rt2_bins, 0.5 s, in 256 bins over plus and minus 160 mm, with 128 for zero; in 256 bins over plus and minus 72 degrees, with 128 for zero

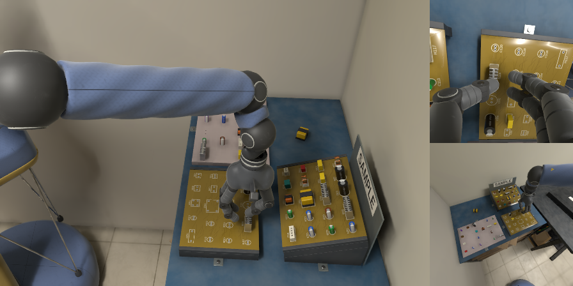R 365 -854 67, -5 5 -100, -66 75 7, 14, tips 0 -16 173, 15 21 178, -15 20 179. Base. Camera -195 -1270 928, 55 50 -67, 68 -73 0

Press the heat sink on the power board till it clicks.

0 129 126 118 128 128 128 208 128 121 130 128 128 128 128 128 128 128 128 128
